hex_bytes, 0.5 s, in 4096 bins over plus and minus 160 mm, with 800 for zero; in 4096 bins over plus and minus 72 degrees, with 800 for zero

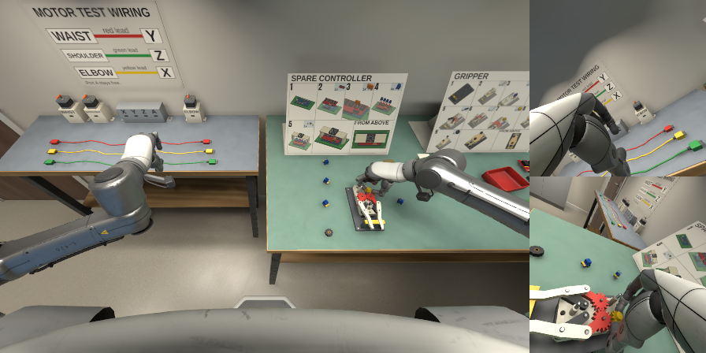R 355 641 390, -1 100 1, -82 -1 58, 7, tips 17 34 121, 19 66 124, 7 48 68, -11 46 60. L -308 489 419, -9 87 49, 15 50 -85, 12, tips 16 -31 122, 18 -72 123, 6 -47 80, -11 -44 71. Base. Head 0 55. Camera 1532, 0 82 57, 100 0 0

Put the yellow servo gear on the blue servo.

7FB7FD7F2800800800FFF8027F280F800800800800800800800800800800800800800800800E2D800800800800800800800800800800800800800800800800800
